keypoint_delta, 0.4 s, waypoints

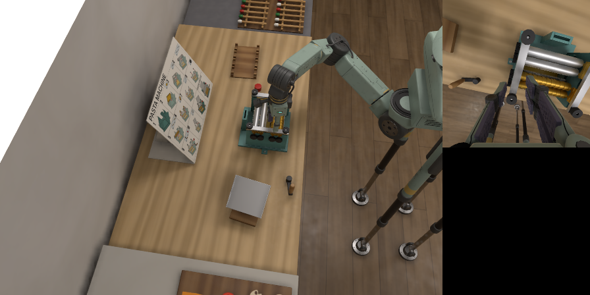R 173 1216 868, 1 100 0, -7 0 100, 36. Base. Camera 1387, -2 85 53, 100 2 0

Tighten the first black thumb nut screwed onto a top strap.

R460501507542500526456499475 B500500500
